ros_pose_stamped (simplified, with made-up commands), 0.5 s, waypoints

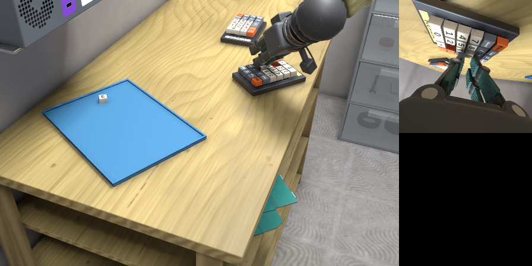R 636 -603 67, 47 -57 -67, 77 63 0, 15. Camera 555 317 539, 19 -77 -61, -97 -25 1
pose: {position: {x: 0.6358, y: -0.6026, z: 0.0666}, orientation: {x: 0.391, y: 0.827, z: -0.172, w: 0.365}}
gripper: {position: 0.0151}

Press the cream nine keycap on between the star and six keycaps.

pose: {position: {x: 0.6361, y: -0.6025, z: 0.0632}, orientation: {x: 0.391, y: 0.827, z: -0.172, w: 0.365}}
gripper: {position: 0.0301}
